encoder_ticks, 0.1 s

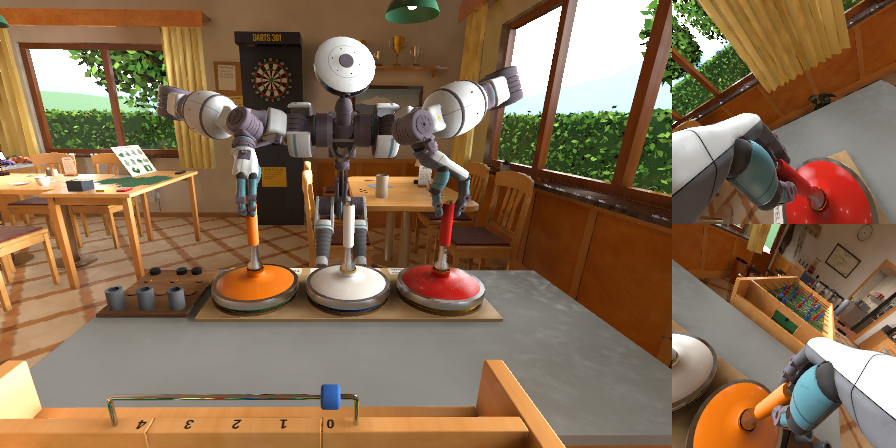R joints 150 66 -123 124 -115 58 -120, 680 -277 283, 0 -2 -100, 99 10 0, 29, tips 21 35 153, 30 85 155, 6 82 154. L joints 144 42 -120 107 91 -107 160, 684 282 280, 1 0 -100, 20 -98 0, 28, tips 22 -34 154, 30 -83 155, 6 -82 155. Torso joints 405. Base. Camera 1563 -43 505, -96 1 -29, 1 100 1
3753,2796,652,3457,739,2709,681,29,21,35,153,30,85,155,6,82,154,3689,2522,680,3261,3086,829,3866,28,22,-34,154,30,-83,155,6,-82,155,405,0,0,2048

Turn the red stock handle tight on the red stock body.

3754,2818,651,3436,809,2635,520,24,21,38,153,30,85,155,6,77,154,3696,2496,658,3215,3166,818,3950,24,22,-36,153,30,-80,154,6,-81,154,404,0,0,2048
